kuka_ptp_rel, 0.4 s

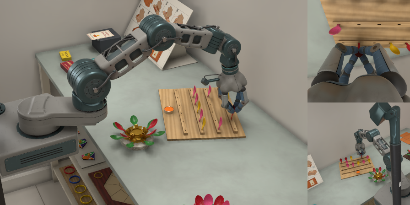R joints 26 -23 55 61 6 54 -29, 757 -128 76, 16 -7 -98, 92 36 13, 10, tips 0 -14 156, 13 0 156, 0 14 156, -14 0 156. Torso joints 586. Base. Camera -285 -1374 1085, 42 74 -53, 88 -48 1

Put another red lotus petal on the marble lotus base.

PTP_REL {A1 1.20, A2 -2.90, A3 -5.03, A4 -0.50, A5 3.08, A6 6.52, A7 -2.49}
GRIP(0.0)
